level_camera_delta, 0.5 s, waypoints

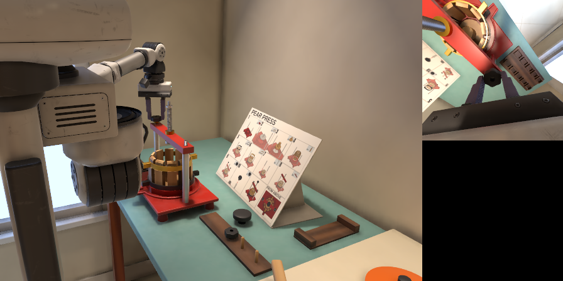R -191 330 1233, 0 100 1, -100 0 3, 37. Base. Camera 1349, 1 32 95, 100 -2 0

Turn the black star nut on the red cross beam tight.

R501500500500509501516 B500500500
